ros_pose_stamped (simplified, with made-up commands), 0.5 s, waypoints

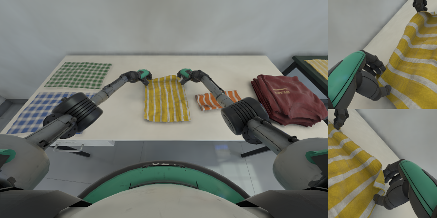R 704 -125 809, 28 13 -95, 85 42 31, 36, tips 15 21 124, 21 72 125, 4 73 125, -13 73 121, -28 75 109. L 700 114 805, 26 -13 -96, -86 42 -29, 36, tips 15 -21 124, 21 -72 125, 4 -72 125, -12 -73 122, -28 -75 109. Base. Head 0 54. Camera 94 0 1369, 54 0 -84, 0 -100 0
right_pose: {position: {x: 0.7042, y: -0.1247, z: 0.8091}, orientation: {x: 0.523, y: 0.838, z: 0.129, w: 0.086}}
right_gripper: {position: 0.0363}
right_thumb: {thumb_x: 0.0149, thumb_y: 0.0214, thumb_z: 0.1244}
right_index: {index_x: 0.0212, index_y: 0.0725, index_z: 0.1252}
right_middle: {middle_x: 0.0042, middle_y: 0.0728, middle_z: 0.1254}
right_ring: {ring_x: -0.0127, ring_y: 0.0727, ring_z: 0.1214}
right_little: {little_x: -0.0278, little_y: 0.0750, little_z: 0.1093}
left_pose: {position: {x: 0.6997, y: 0.1142, z: 0.8049}, orientation: {x: -0.524, y: 0.839, z: -0.125, w: 0.077}}
left_gripper: {position: 0.0360}
left_thumb: {thumb_x: 0.0152, thumb_y: -0.0213, thumb_z: 0.1243}
left_index: {index_x: 0.0207, index_y: -0.0723, index_z: 0.1255}
left_middle: {middle_x: 0.0040, middle_y: -0.0723, middle_z: 0.1249}
left_ring: {ring_x: -0.0122, ring_y: -0.0729, ring_z: 0.1218}
left_little: {little_x: -0.0277, little_y: -0.0746, little_z: 0.1092}
base: {forward: 0.0000, left: 0.0000, turn_left: 0.000}
head: {pan: -0.001, tilt: 0.947}

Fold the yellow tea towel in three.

right_pose: {position: {x: 0.6931, y: -0.1432, z: 0.8618}, orientation: {x: 0.552, y: 0.822, z: 0.114, w: 0.080}}
right_gripper: {position: 0.0362}
right_thumb: {thumb_x: 0.0151, thumb_y: 0.0209, thumb_z: 0.1246}
right_index: {index_x: 0.0212, index_y: 0.0727, index_z: 0.1253}
right_middle: {middle_x: 0.0038, middle_y: 0.0723, middle_z: 0.1252}
right_ring: {ring_x: -0.0128, ring_y: 0.0728, ring_z: 0.1214}
right_little: {little_x: -0.0277, little_y: 0.0750, little_z: 0.1093}
left_pose: {position: {x: 0.6909, y: 0.1329, z: 0.8580}, orientation: {x: -0.552, y: 0.823, z: -0.113, w: 0.077}}
left_thumb: {thumb_x: 0.0151, thumb_y: -0.0209, thumb_z: 0.1243}
left_index: {index_x: 0.0207, index_y: -0.0726, index_z: 0.1252}
left_middle: {middle_x: 0.0040, middle_y: -0.0728, middle_z: 0.1251}
left_ring: {ring_x: -0.0125, ring_y: -0.0727, ring_z: 0.1219}
left_little: {little_x: -0.0278, little_y: -0.0738, little_z: 0.1094}
